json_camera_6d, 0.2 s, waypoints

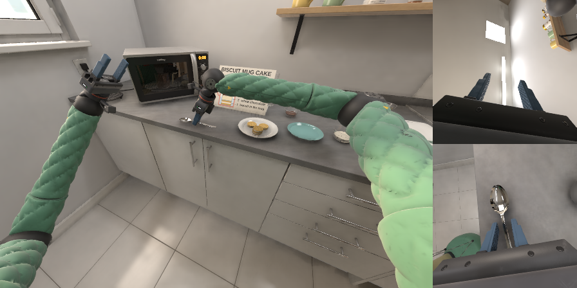R -95 -111 690, -41 63 66, 31 -59 75, 28. L -325 -266 467, 72 -59 -36, 19 -33 93, 60. Base. Head -1 38. Camera 1261, 0 -78 -62
{"right": {"position": [-0.095, -0.111, 0.690], "rotation": [-0.861, -0.507, -0.047, 0.306, -0.590, 0.748], "gripper": 0.028}, "left": {"position": [-0.325, -0.266, 0.467], "rotation": [0.667, 0.735, 0.120, 0.193, -0.326, 0.926], "gripper": 0.060}, "base": [0.000, 0.000, 0.000], "head": [-0.023, 0.662]}

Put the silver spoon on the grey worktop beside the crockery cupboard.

{"right": {"position": [-0.089, -0.128, 0.673], "rotation": [-0.861, -0.506, -0.046, 0.306, -0.589, 0.748], "gripper": 0.031}, "left": {"position": [-0.325, -0.266, 0.467], "rotation": [0.667, 0.735, 0.120, 0.193, -0.326, 0.925], "gripper": 0.060}, "base": [0.000, 0.000, 0.000], "head": [-0.020, 0.661]}
